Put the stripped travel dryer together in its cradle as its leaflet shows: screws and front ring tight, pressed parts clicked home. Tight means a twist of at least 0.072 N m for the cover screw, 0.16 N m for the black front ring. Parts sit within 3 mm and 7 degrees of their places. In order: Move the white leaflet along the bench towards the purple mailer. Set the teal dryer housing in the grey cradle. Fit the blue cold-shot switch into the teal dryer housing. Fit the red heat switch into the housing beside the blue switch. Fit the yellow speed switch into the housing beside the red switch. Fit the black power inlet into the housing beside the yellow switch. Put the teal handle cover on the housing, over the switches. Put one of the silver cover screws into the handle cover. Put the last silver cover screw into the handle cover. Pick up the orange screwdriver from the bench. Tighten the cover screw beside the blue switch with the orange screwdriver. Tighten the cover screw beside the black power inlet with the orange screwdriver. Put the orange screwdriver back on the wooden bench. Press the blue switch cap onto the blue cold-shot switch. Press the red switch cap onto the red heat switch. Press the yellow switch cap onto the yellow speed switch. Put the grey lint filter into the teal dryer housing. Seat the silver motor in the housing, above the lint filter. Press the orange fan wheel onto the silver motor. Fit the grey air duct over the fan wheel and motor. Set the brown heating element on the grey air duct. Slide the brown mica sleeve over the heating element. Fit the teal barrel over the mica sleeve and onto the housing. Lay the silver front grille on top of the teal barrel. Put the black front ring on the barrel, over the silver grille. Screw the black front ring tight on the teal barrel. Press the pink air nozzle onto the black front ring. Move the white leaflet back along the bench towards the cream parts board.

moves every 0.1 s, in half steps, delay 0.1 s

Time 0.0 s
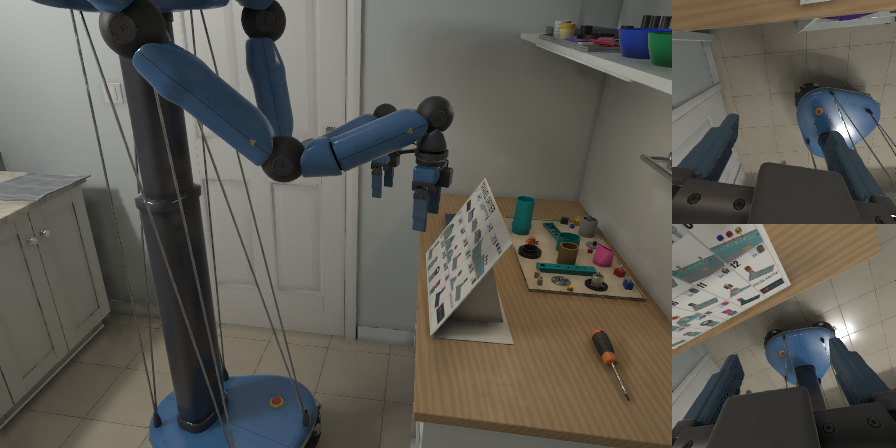C524 R545604496500600500457500410094e468567493 L532628605500600500457500410094e458594590

hold
B500499502
B501496508
B502491517
B503486526
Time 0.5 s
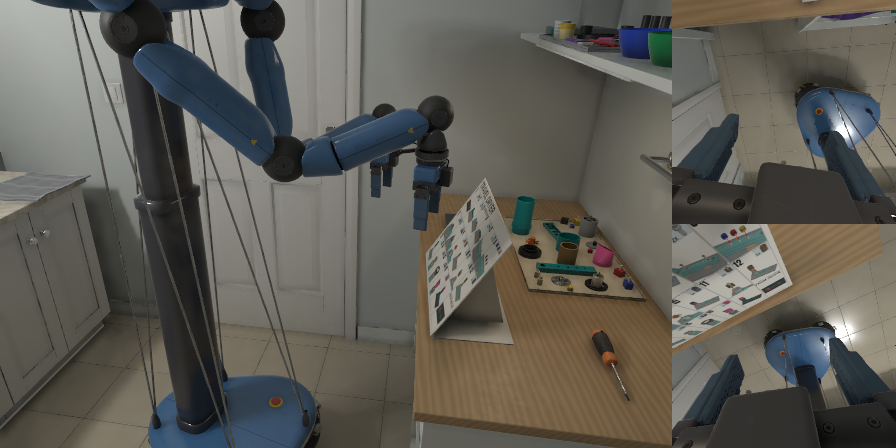C524 R546604499500600500460500409094e469567493 L530628607500600500459500409094e456594589

B505482533
B506478540
B507475548
R501500498 B508472555
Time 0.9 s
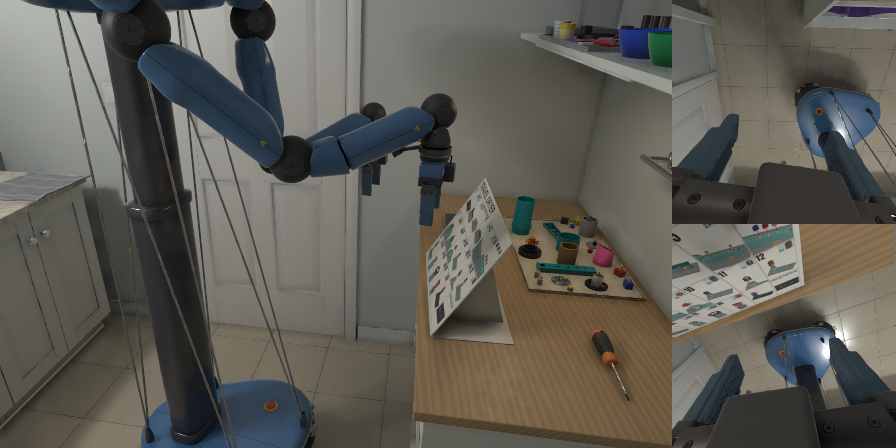C524 R549604504500600500469500405094e472567492 L522628611500600500469500405094e451594587

L500500500 B509468561
B510465566
B511463571
B511462574
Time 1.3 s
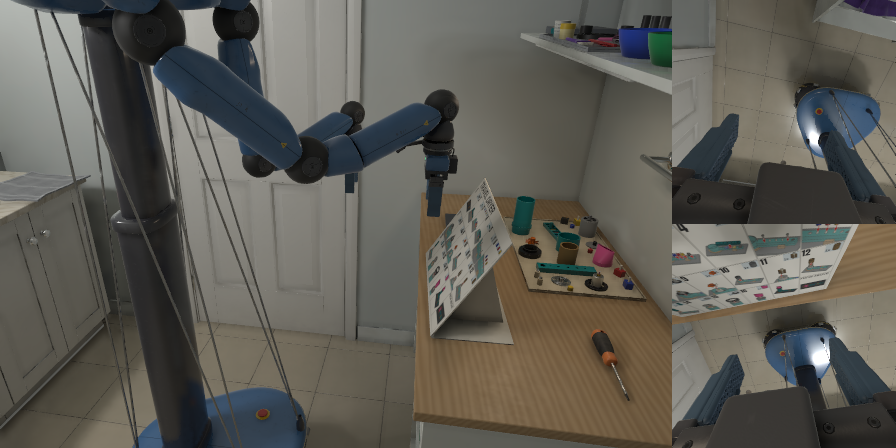C524 R553604520500600500491500400094e482567490 L503628618500600500491500400094e439594577

B512460577
B512459579
B513458581
B513458581
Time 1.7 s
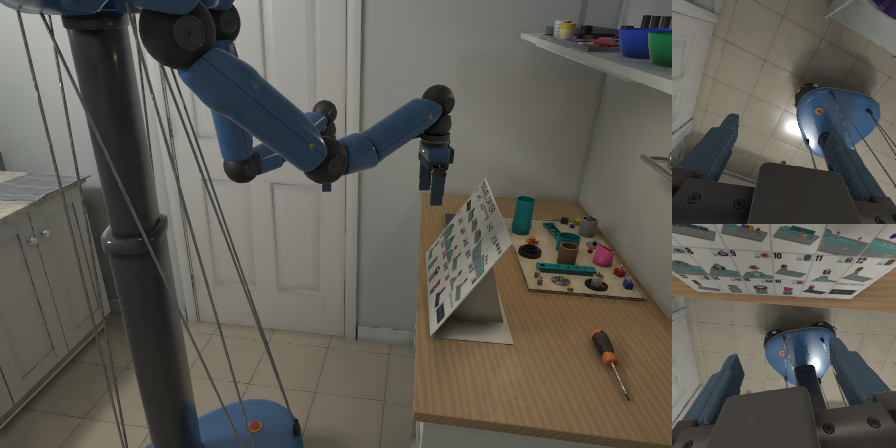C524 R554604537500600500515500401094e492567491 L481628620500600500515500401094e429594565

B513458580
B512459579
B512460576
B511463572
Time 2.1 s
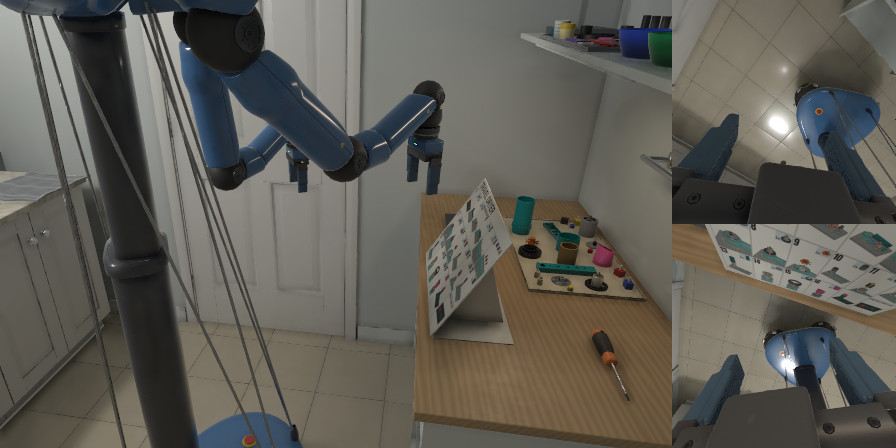C524 R550604553500600500539500408094e501567494 L460628616500600500539500408094e422594551

B510465569
B509467564
B508469558
B507473552
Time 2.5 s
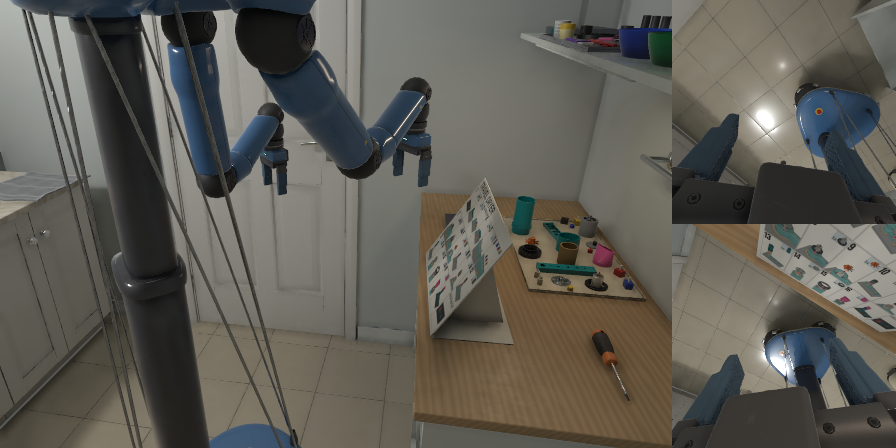C524 R545604566500600500556500417094e508567498 L444628610500600500556500417094e419594538

B507476545
B506480537
B504484530
B502489522
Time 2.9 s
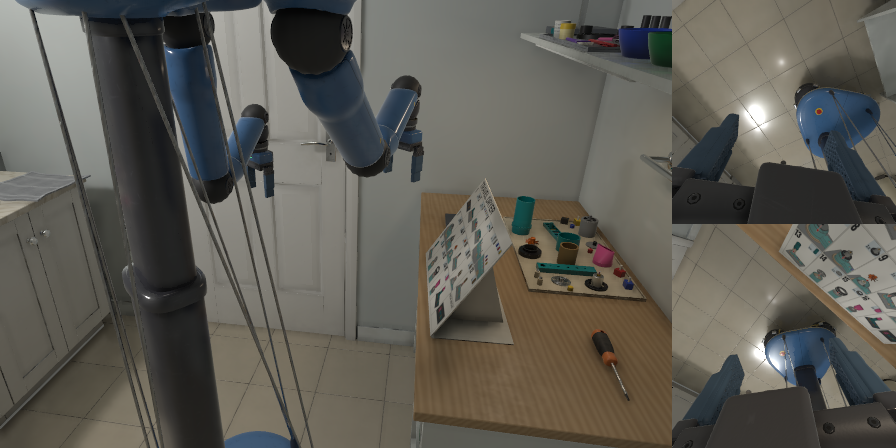C524 R540604573500600500566500425094e512567502 L435628604500600500566500425094e419594530

B501493513
B501497506
hold
hold
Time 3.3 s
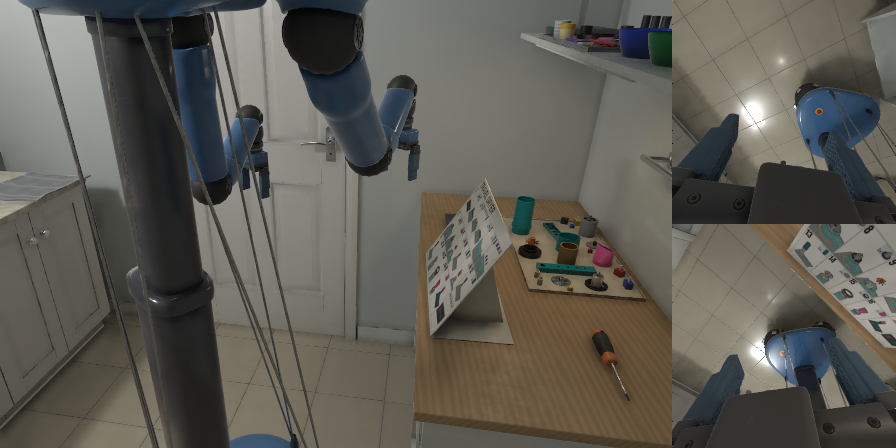C524 R539604575500600500568500427094e513567502 L433628603500600500568500426094e419594529

hold
hold
hold
hold
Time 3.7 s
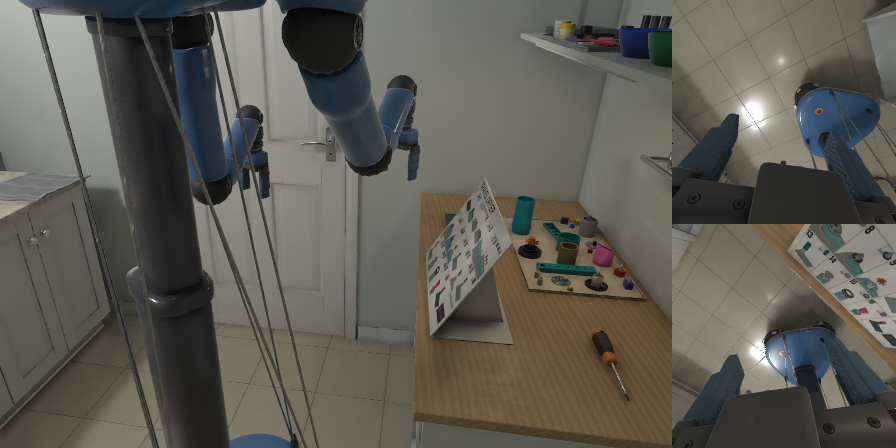C524 R539604575500600500568500426094e513567502 L433628603500600500568500426094e419594529

hold
hold
R520496498500506500460 L480502504500494500500
R546492495498516498460 L458504506500486500500
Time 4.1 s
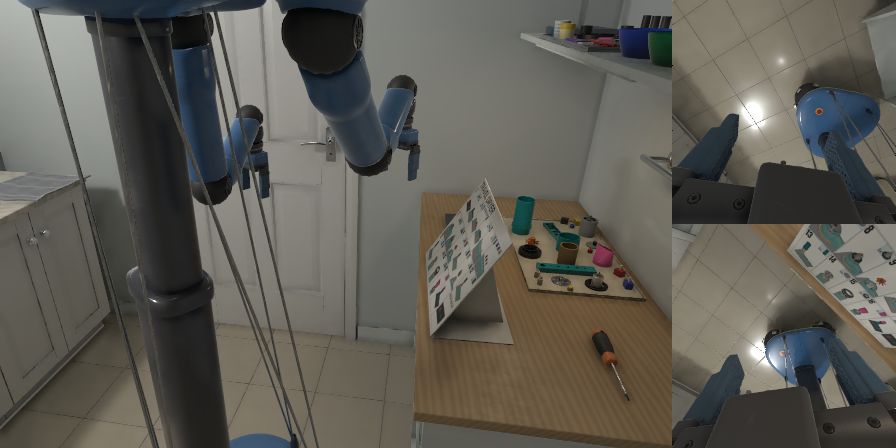C524 R541603574500600500566500425094e514566502 L431628604500600500569500428094e419594529

R576488491495534497460 L434504507500476500500
R599484484491552498460 L412506508500470500500
R605480477488568500465 L392508502500464500500
R600480469484578503500 L383508495500460502500
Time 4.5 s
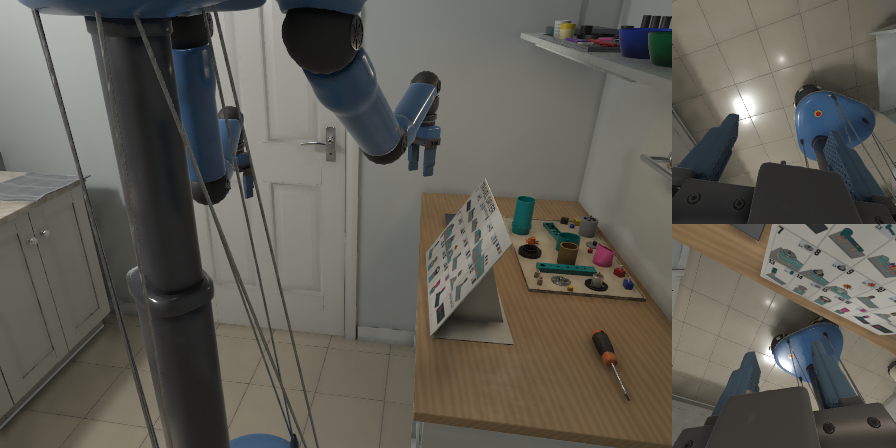C524 R560600571500600493534494406054e524558506 L412630605501600500583499445094e417594529

R587480466485584505500 L381510485500460502500
R574478463485584507500 L381510475500460502500
R565478458486584511500 L383508465500458502500
R560480455489586515500 L385508456500458502500
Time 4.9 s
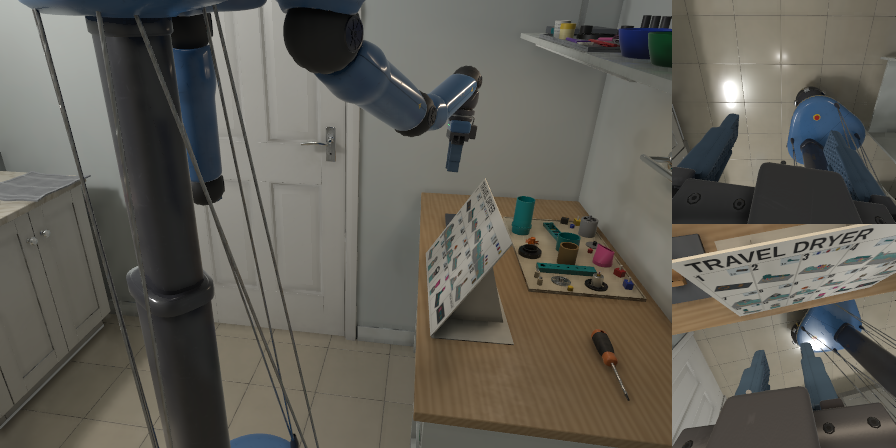C524 R576596564488598486479483404036e535546507 L389632601501600500595499469094e415594529

R554486454491586516500 L392508449498460502500
R552490453493584518500 L403508446498464502500
R547498452498584519500 L423506450500470502500
R545506450500586520500 L440506457500476502500
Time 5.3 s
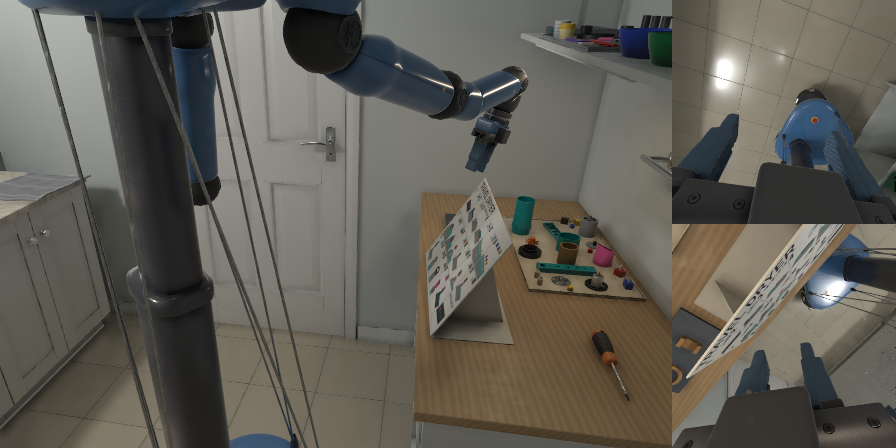C524 R589594553466594497423470443036e552537499 L365634589501600500600499500094e412594527

R541520443500584522500 L459504468498484502500
R536530436503582524500 L476502480498490500500
R525538432502570522500 L490500492
R517538433503556516500 L497500496500498502500
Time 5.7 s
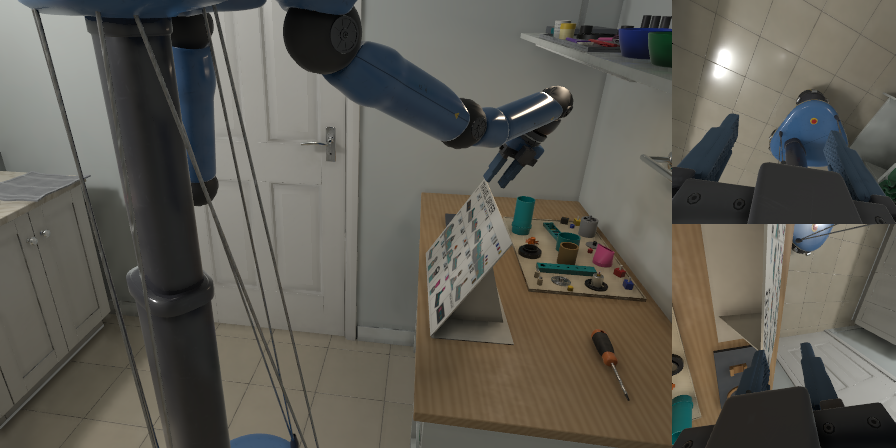C524 R597599541456588520410457490036e556547487 L359634584501600500600499509094e411594527

R510530449502538510500
R505520466501522506500 L498500500500500500500
R501510484500510502500
hold
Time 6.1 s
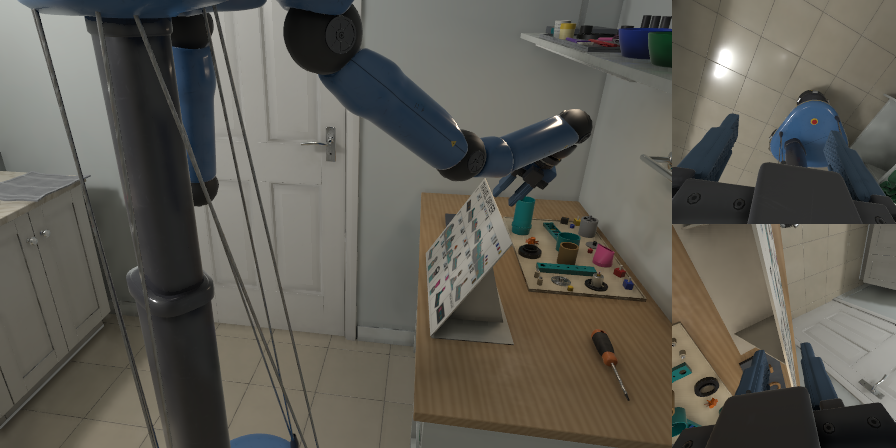C524 R599605530457584533414451513036e553560474 L359634584500600500600500509094e411594527

hold
hold
R493514506
R486530511
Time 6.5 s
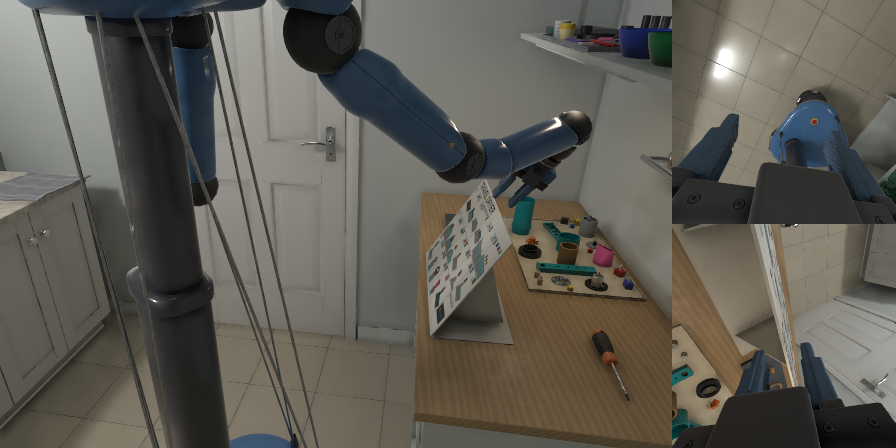C524 R598606531457584533414451513036e553561474 L359634584500600500600500509094e411594527

R478542515
R475548517
R477542517
R482532512
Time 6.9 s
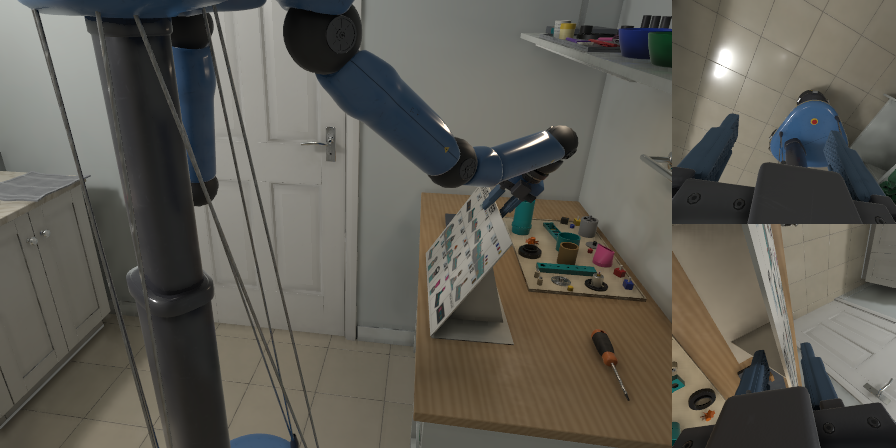C524 R593616535457584533414451512036e550564475 L359634584500600500600500509094e411594527

R489520506500500500500
R495510503
hold
R500500500
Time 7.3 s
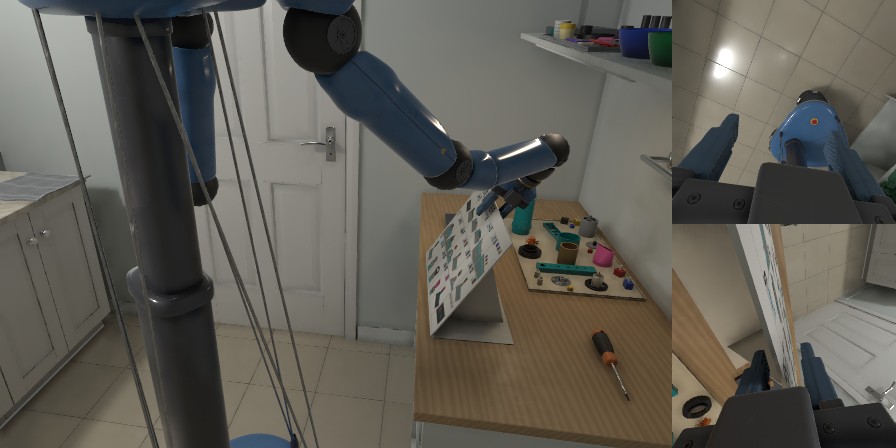C524 R592619536457584532414451512036e549564475 L359634584500600500600500509094e411594527

R500500500500500500464
hold
hold
hold
hold
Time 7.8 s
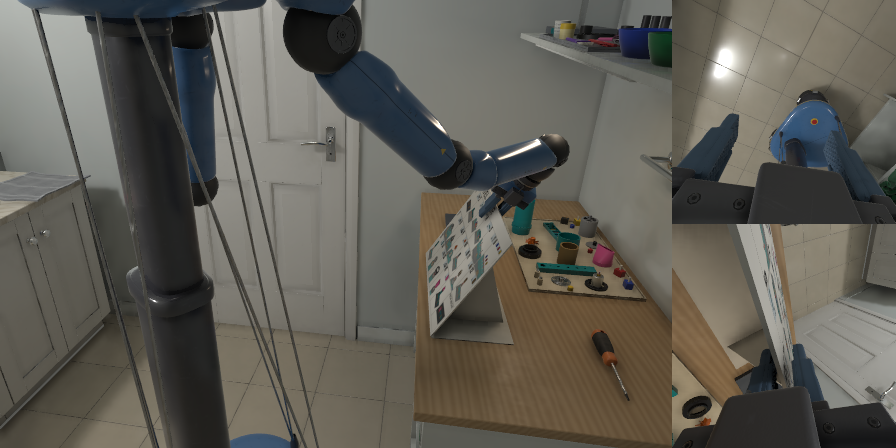C524 R592619536457584532414451512007e549564476 L359634584500600500600500509094e411594527

hold
hold
hold
R500470500500496498500
R504442499502488498500
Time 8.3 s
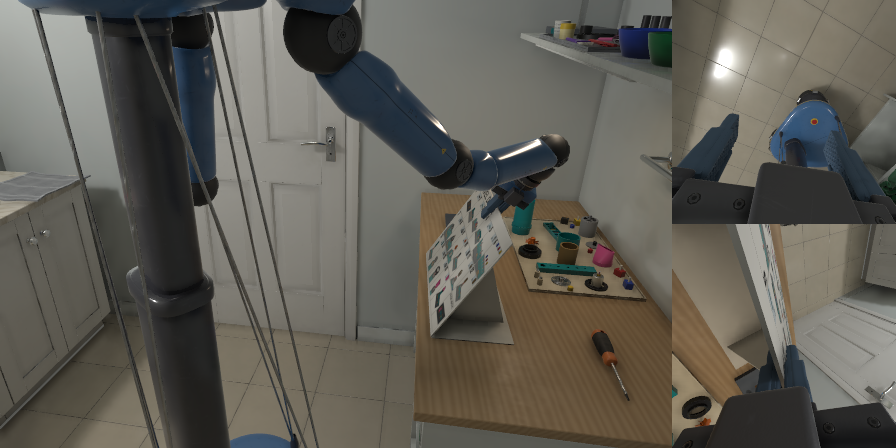C524 R592618536456584532414451512007e549564476 L359634584500600500600500509094e411594527

R512438500505464493500
R518448498508436488500
R524458497505422485500
R529466494500420482500
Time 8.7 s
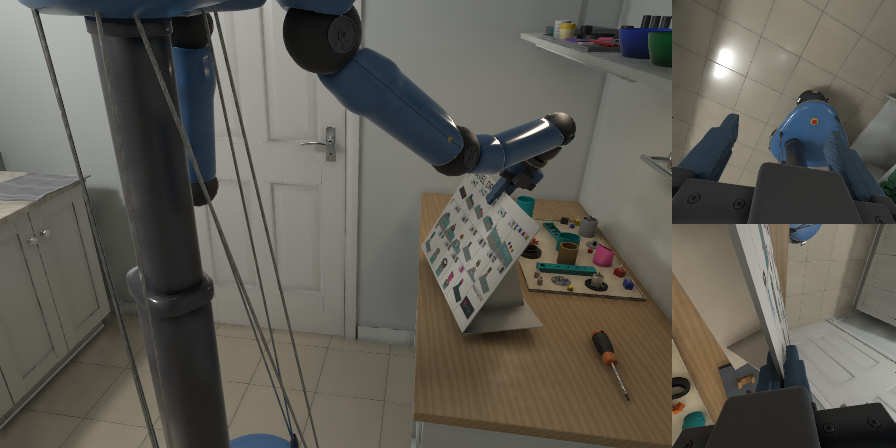C524 R595606535454587519412458478007e556551483 L359634584500600500600500509094e411594527

R531470490496418480500
R530472488492418479500
R529472484487420478500
R531474480483420477500
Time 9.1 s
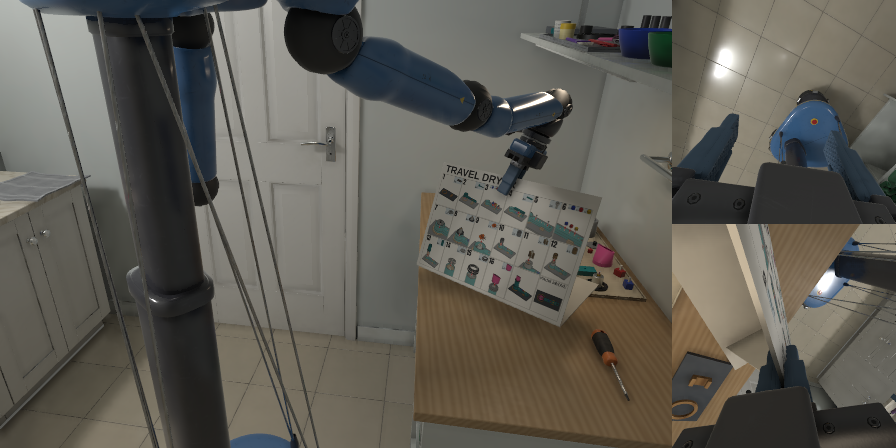C524 R602600533466593487436467430007e558535493 L359634584500600500600500509094e411594527

R532480475478422480500
R533486471474422483500
R533494463472420485500
R530498455471422488500
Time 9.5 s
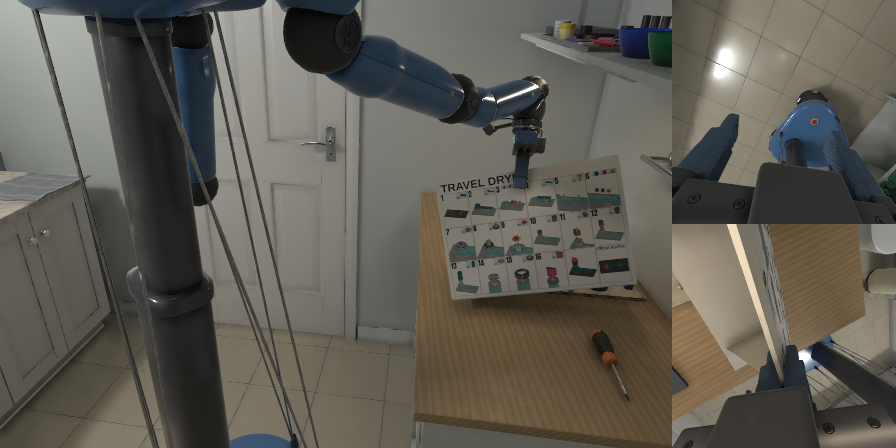C524 R609596527499591459483459410007e550543497 L359634584500600500600500509094e411594527

R517498443472430491500
R505498434474438493500
R495498424477444497500
R482494410479450498500
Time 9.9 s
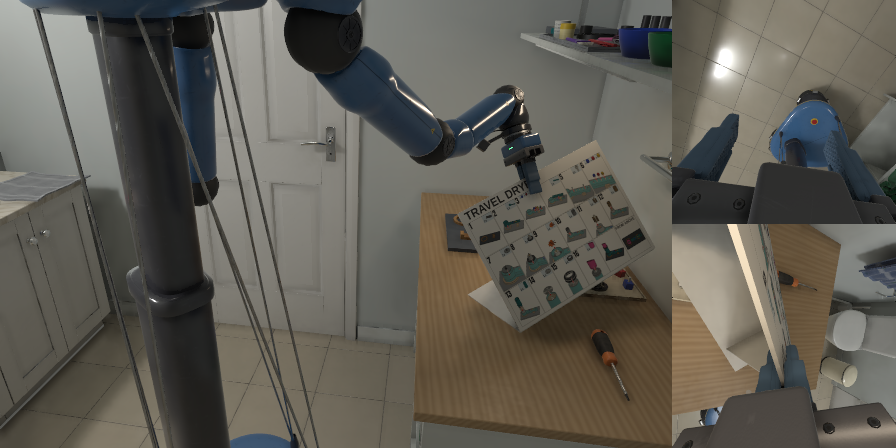C524 R613596515530581450526442423007e538566487 L359634584500600500600500509094e411594527

R471492398482458500500
R459490388482466504500
R453490381487472505500
R449490378491478504500
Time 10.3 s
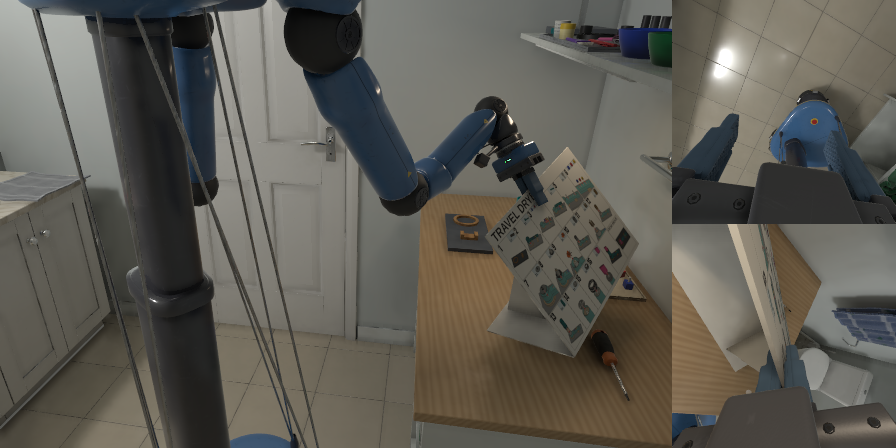C524 R606595492544576452550435442007e523584469 L359634584500600500600500509094e411594527

R447492378490484502500
R445494381492492502500
R443494381495496503500 L500500500
R441494379497500505500
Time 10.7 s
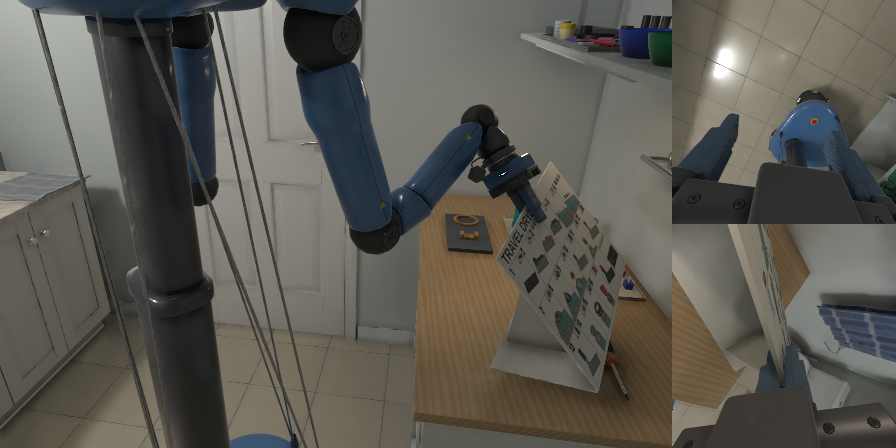C524 R594593465547575454558434452007e508592452 L359634584500600500600500509094e411594527

R441496379496506503500
R441500381496512503500
R442500383498516502500
R448500396498520502500
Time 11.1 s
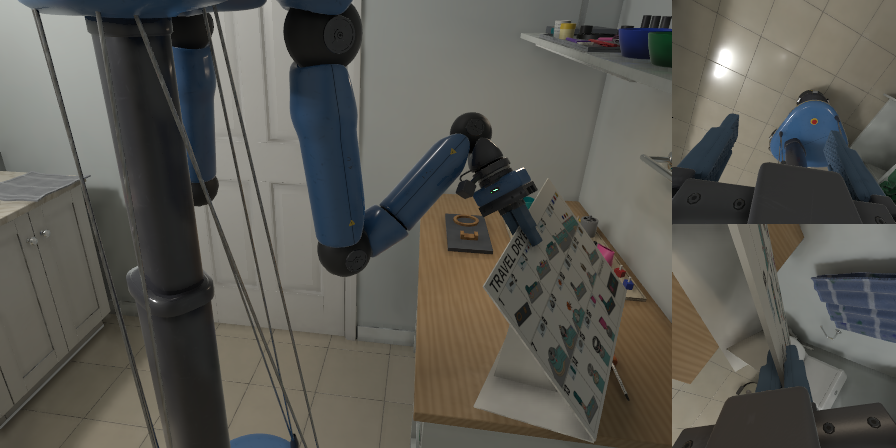C524 R581593439542576451558436450007e494594442 L359634584500600500600500509094e411594527

R456500415498520502500
R467502439500516502500
R479502459500512500500
R490500482
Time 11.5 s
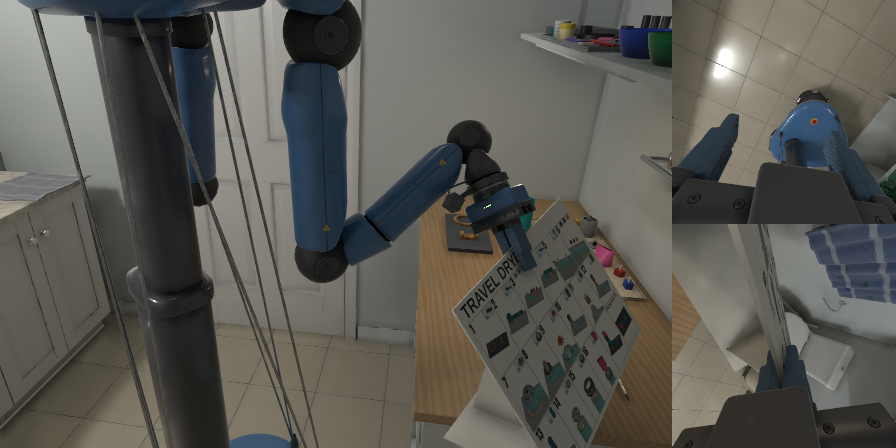C524 R572593422534577446553437443007e488594440 L359634584500600500600500509094e411594527

hold
R500498500500502498500
hold
hold
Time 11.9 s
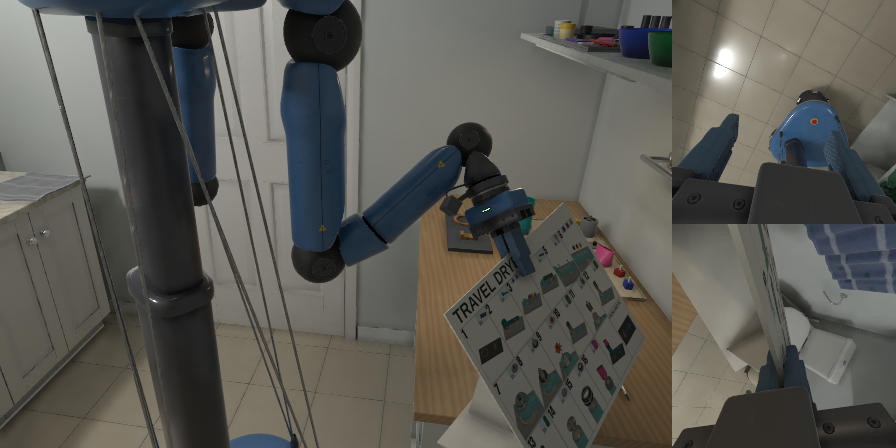C524 R571594420532577445552437442007e488594440 L359634584500600500600500509094e411594527

B502501500
B505503500
B508505500
B511507500
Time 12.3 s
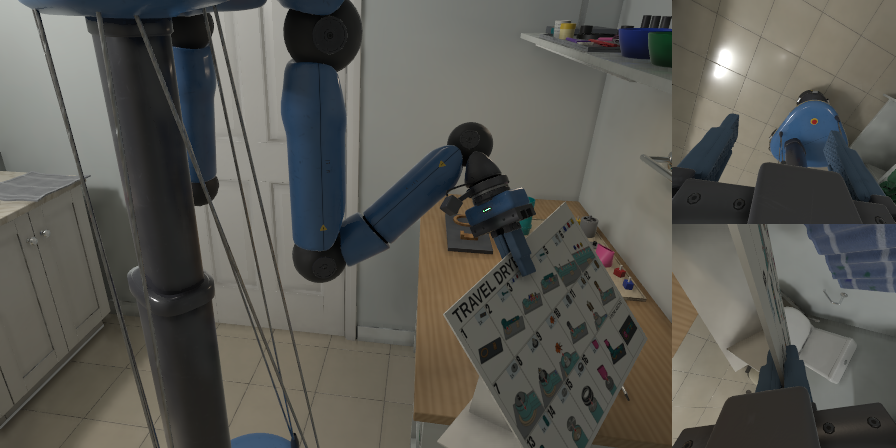C524 R571594421532577445552437442007e489594442 L359634585500600500600500509094e412594529

B515509500
B518511500
B521512500
B524514499
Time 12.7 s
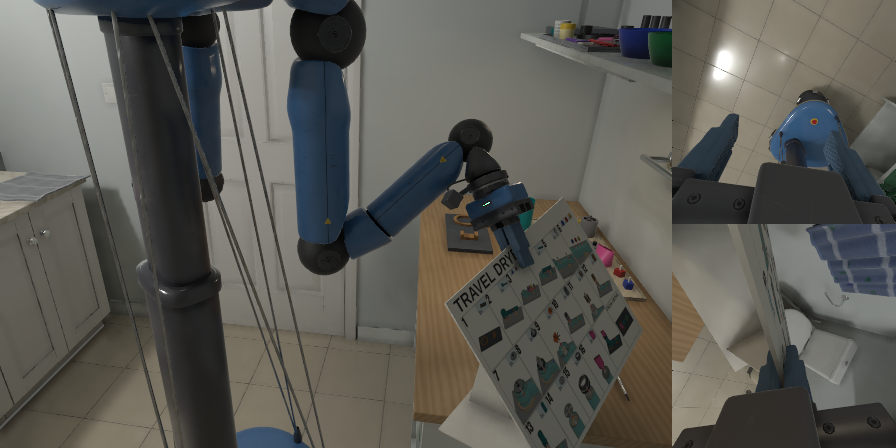C524 R573594428532577445552437442007e490594448 L361634592500600500600500509094e414594535

B527516499
B529517500
B532519500
B535521500
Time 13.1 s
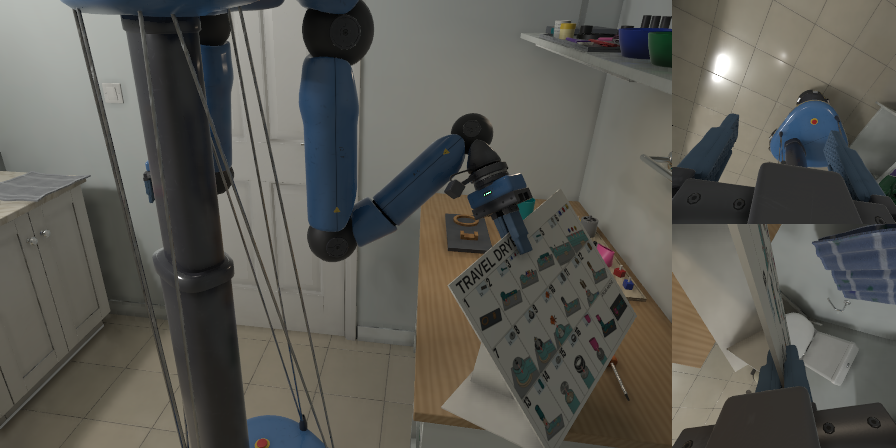C524 R577594441532577445552437442007e494594461 L365634605500600500600500509094e418594548

B536522500
B538522500
B540523499
B541524499
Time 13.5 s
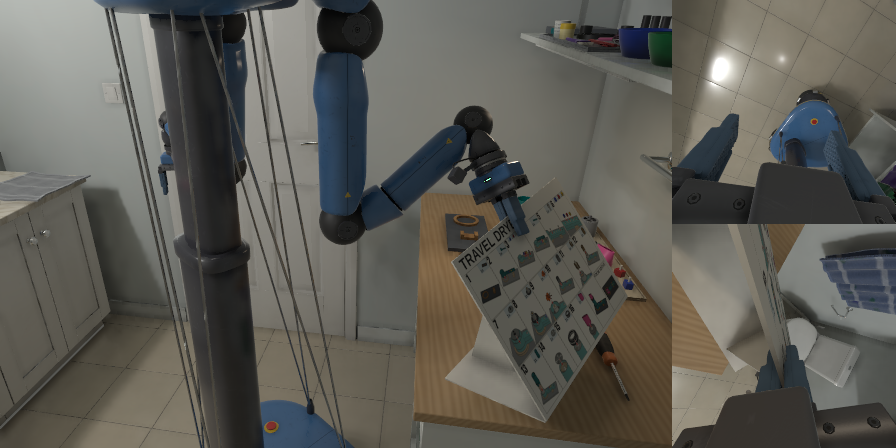C524 R583594462532577445552437442007e501594484 L372634626500600500600500509094e425594571

B542525500
B543526500
B544526499
B544526499
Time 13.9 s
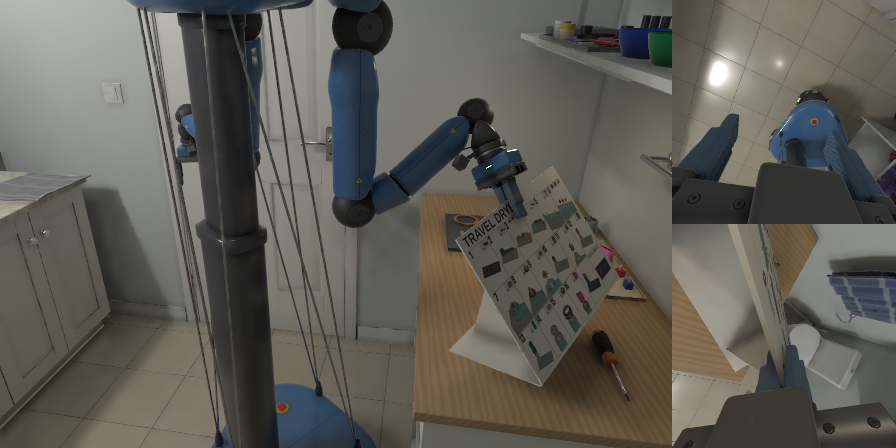C524 R590594482532577445552437442007e508594505 L378634647500600500600500509094e432594592

B545526500
B545526500
B544526499
B543526499
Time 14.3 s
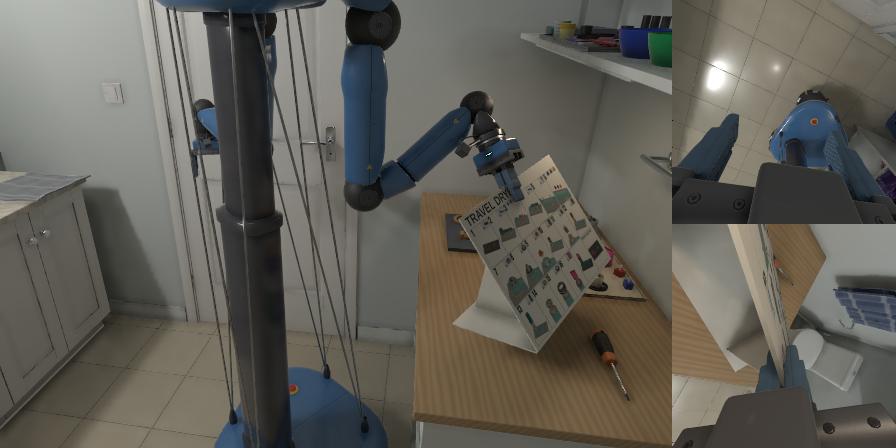C524 R596594502532577445551437442007e513594522 L385634667500600500600500509094e437594609

B542525500
B542525500
B540524500
B538523499
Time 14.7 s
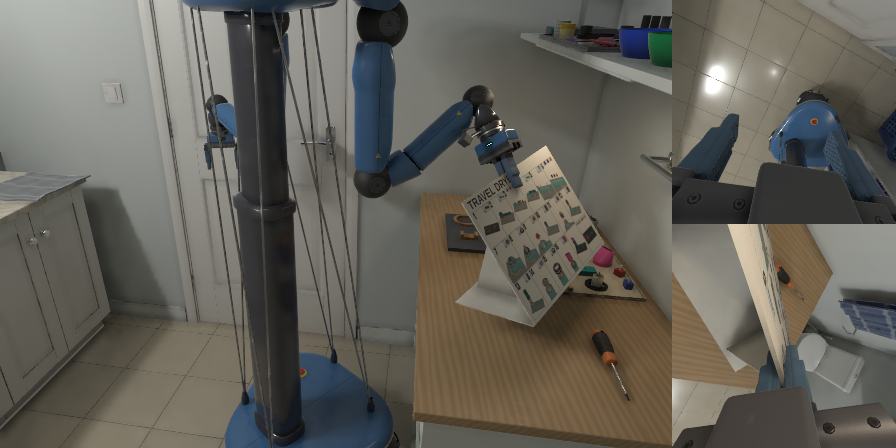C524 R603594525532577445551437442007e521594548 L392634690500600500600500509094e445594635

B537522499
B535521500
B532519500
B530517500
